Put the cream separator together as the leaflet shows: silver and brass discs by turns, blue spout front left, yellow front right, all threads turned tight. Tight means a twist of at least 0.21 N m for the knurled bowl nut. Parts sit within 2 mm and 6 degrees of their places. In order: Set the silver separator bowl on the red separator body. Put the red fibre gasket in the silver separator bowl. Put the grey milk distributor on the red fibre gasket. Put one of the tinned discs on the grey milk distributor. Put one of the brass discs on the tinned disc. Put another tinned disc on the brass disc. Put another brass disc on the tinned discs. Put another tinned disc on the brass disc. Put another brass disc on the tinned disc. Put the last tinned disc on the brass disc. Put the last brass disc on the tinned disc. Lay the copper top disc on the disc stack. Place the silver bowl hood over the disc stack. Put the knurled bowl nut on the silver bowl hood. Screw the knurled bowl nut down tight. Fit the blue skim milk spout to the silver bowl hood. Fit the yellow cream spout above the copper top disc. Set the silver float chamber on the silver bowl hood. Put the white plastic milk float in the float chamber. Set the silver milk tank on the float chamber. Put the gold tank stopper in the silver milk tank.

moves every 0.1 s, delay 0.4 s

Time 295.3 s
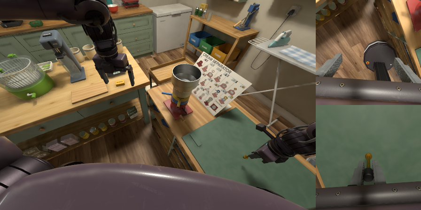C554 R614642279500600500588500547016e629549208 L459584341500600500599500488110e407504287

R471488533e496503547
R476482526e495491539
R482476520e494481530 Le501500503
R485474517e493477526 Le501502503
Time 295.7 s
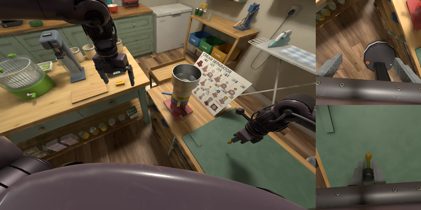C554 R600640297500600500588500547016e632554231 L459584340500600500599500488110e407504286

R482469520e490471528
R479463525e486468532
R477459528e482465532
R476460527e478464531
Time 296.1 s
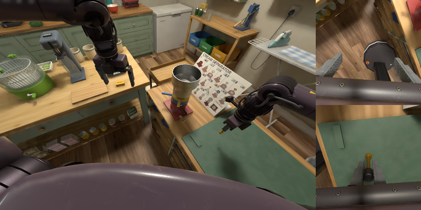C554 R590632308500600500588500547016e630552247 L459585340500600500599500488110e407504286

R476460527e475462527
R476460527e470459524
R477460527e466457520
R477459526e462458517
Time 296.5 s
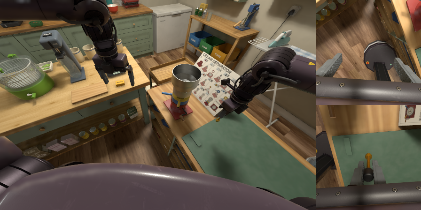C554 R581616320500600500588500547016e625538259 L459584340500600500599500488110e406504286

R476459527e457459514
R477460527e453463513
R478460527e454472513
R478461527e452477513
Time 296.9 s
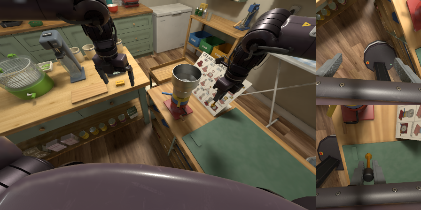C554 R571599332500600500588500547016e612520269 L459584340500600500599500488110e407505286

R478467526e451484515
R477474527e452494518
R474485531
R471495535
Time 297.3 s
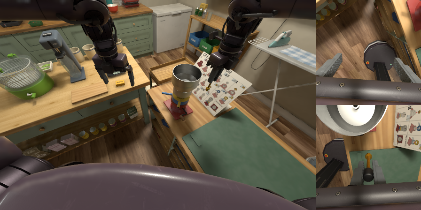C554 R561581345500600500588500547016e594503274 L459584340500600500599500488110e407504286

R474501531
R481502524
R486503518e463531521
R491514510e478532520
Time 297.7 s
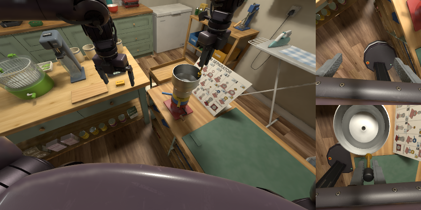C554 R550571359500600500588500547016e572500282 L459584340500600500599500488110e407504286

R496527504e500520512
R501532500e514508506
R502528498e515505504
R501516497
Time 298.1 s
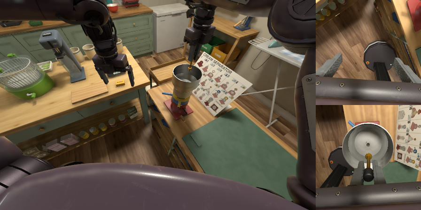C554 R542573369500600500588500547016e553509291 L459584340500600500599500488110e407504286

hold
hold
hold
R501500498
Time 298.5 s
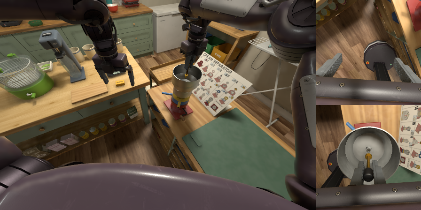C554 R541586370500600500588500547016e557514294 L459584340500600500599500488110e407504286

hold
R502502497
R503504497
R503510497500501500500
